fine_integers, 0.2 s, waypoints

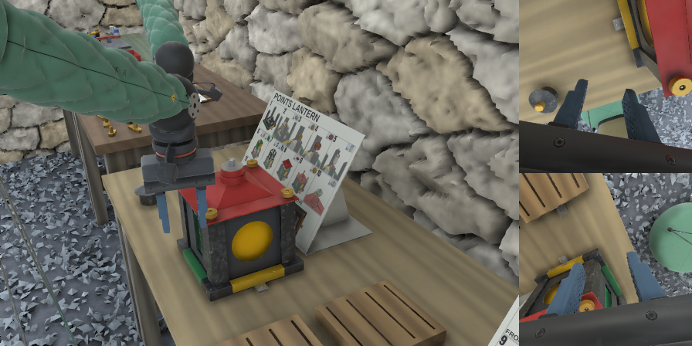R 447 -524 232, 0 1 -100, -97 24 0, 50. L 562 -191 216, 0 0 -100, -57 -82 0, 42. Camera 250 -1220 660, 40 81 -43, 89 -46 -4
44741,-52446,23235,-19388,24671,100,4987,56185,-19083,21602,29955,-9396,7,4207

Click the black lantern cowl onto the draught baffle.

44734,-52415,23287,-19507,24618,84,4987,52743,-6066,15602,29946,-9430,-97,4207
